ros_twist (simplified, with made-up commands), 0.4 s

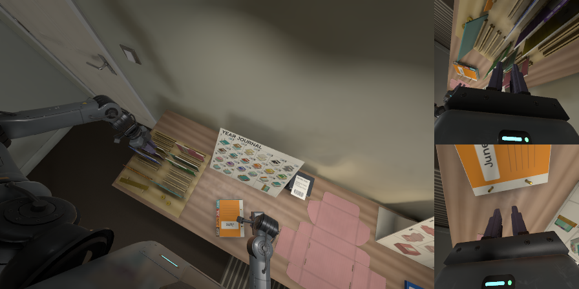R 244 -156 100, -2 4 -100, 88 47 0, 24. L 302 441 227, -5 -35 -94, 85 48 -22, 20. Base. Head 29 68. Camera 210 27 982, 33 18 -93, 48 -88 0

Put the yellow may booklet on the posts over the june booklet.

right_twist: {linear: {x: 0.000, y: 0.000, z: 0.000}, angular: {x: 0.00, y: 0.00, z: 0.00}}
right_gripper: {position: 0.024}
left_twist: {linear: {x: 0.056, y: 0.172, z: -0.083}, angular: {x: 0.64, y: -0.28, z: -0.96}}
left_gripper: {position: 0.020}
cmd_vel: {linear: {x: 0.000, y: 0.000}, angular: {z: 0.000}}
head: {pan: 0.00, tilt: 0.00}
